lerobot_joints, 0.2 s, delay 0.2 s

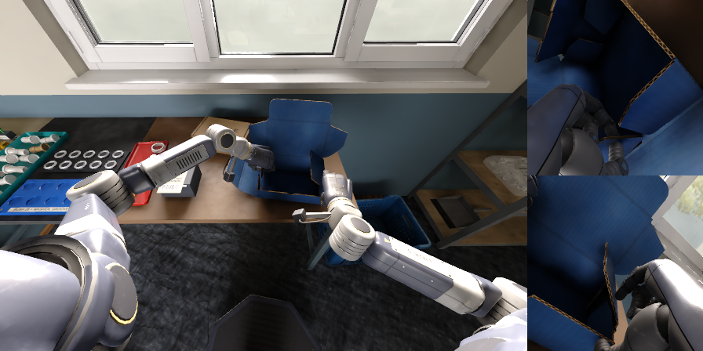R joints 55 53 -109 123 -15 -74 77, 485 -113 85, 51 1 -86, 86 3 51, 33, tips 16 15 121, 14 82 122, 6 44 73, -10 40 64, -21 39 58. L joints 40 67 -85 80 83 -52 -59, 575 95 37, 37 4 -93, -9 100 0, 0, tips 18 -36 107, 19 -50 107, 6 -46 61, -10 -43 56, -22 -42 51. Torso joints 497. Base. Head 10 50. Camera 107 13 574, 63 11 -77, 17 -99 0
{"right_j1.pos": 54.7, "right_j2.pos": 53.4, "right_j3.pos": -109.4, "right_j4.pos": 122.6, "right_j5.pos": -15.3, "right_j6.pos": -74.5, "right_j7.pos": 76.7, "right_grip.pos": 34, "right_thumb_x.pos": 15.7, "right_thumb_y.pos": 14.7, "right_thumb_z.pos": 120.8, "right_index_x.pos": 14.3, "right_index_y.pos": 81.5, "right_index_z.pos": 121.5, "right_middle_x.pos": 6.1, "right_middle_y.pos": 43.7, "right_middle_z.pos": 72.5, "right_ring_x.pos": -10.1, "right_ring_y.pos": 40.2, "right_ring_z.pos": 64.3, "right_little_x.pos": -21.4, "right_little_y.pos": 39.2, "right_little_z.pos": 58.0, "left_j1.pos": 40.4, "left_j2.pos": 67.4, "left_j3.pos": -84.6, "left_j4.pos": 80.5, "left_j5.pos": 83.4, "left_j6.pos": -51.9, "left_j7.pos": -59.2, "left_grip.pos": 0, "left_thumb_x.pos": 17.5, "left_thumb_y.pos": -36.5, "left_thumb_z.pos": 106.7, "left_index_x.pos": 19.3, "left_index_y.pos": -50.5, "left_index_z.pos": 107.2, "left_middle_x.pos": 6.3, "left_middle_y.pos": -45.8, "left_middle_z.pos": 61.2, "left_ring_x.pos": -10.1, "left_ring_y.pos": -43.3, "left_ring_z.pos": 55.6, "left_little_x.pos": -22.1, "left_little_y.pos": -42.2, "left_little_z.pos": 50.5, "t1.pos": 497.4, "forward.pos": 0.0, "left.pos": 0.0, "turn_left.pos": 0.0, "pan.pos": 9.9, "tilt.pos": 50.1}

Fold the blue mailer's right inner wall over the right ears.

{"right_j1.pos": 54.6, "right_j2.pos": 53.4, "right_j3.pos": -109.1, "right_j4.pos": 120.6, "right_j5.pos": -15.1, "right_j6.pos": -72.6, "right_j7.pos": 76.9, "right_grip.pos": 8, "right_thumb_x.pos": 16.5, "right_thumb_y.pos": 24.7, "right_thumb_z.pos": 118.5, "right_index_x.pos": 16.7, "right_index_y.pos": 68.5, "right_index_z.pos": 115.7, "right_middle_x.pos": 6.1, "right_middle_y.pos": 43.7, "right_middle_z.pos": 68.5, "right_ring_x.pos": -10.0, "right_ring_y.pos": 40.2, "right_ring_z.pos": 59.8, "right_little_x.pos": -20.4, "right_little_y.pos": 40.2, "right_little_z.pos": 55.0, "left_j1.pos": 40.8, "left_j2.pos": 66.4, "left_j3.pos": -85.4, "left_j4.pos": 80.6, "left_j5.pos": 82.8, "left_j6.pos": -51.5, "left_j7.pos": -59.2, "left_grip.pos": 0, "left_thumb_x.pos": 19.7, "left_thumb_y.pos": -46.0, "left_thumb_z.pos": 102.4, "left_index_x.pos": 22.2, "left_index_y.pos": -39.8, "left_index_z.pos": 98.6, "left_middle_x.pos": 6.1, "left_middle_y.pos": -45.3, "left_middle_z.pos": 62.9, "left_ring_x.pos": -10.2, "left_ring_y.pos": -43.5, "left_ring_z.pos": 55.5, "left_little_x.pos": -21.7, "left_little_y.pos": -42.2, "left_little_z.pos": 50.5, "t1.pos": 496.9, "forward.pos": 0.1, "left.pos": 0.1, "turn_left.pos": 0.0, "pan.pos": 9.8, "tilt.pos": 50.1}
